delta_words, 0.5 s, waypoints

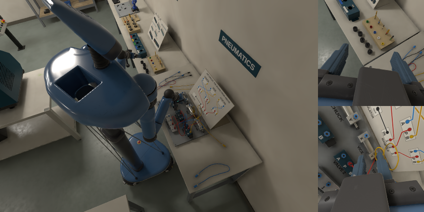R 85 1146 828, 48 83 28, 86 -50 0, 26. L -325 997 1266, 26 64 72, 94 0 -33, 94. Base. Camera 2134, -8 82 57, 100 10 0

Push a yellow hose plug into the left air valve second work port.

R right 118 down 2 near 128 tipnear 32 ccw 5 tipright 10 L right 0 B500500500
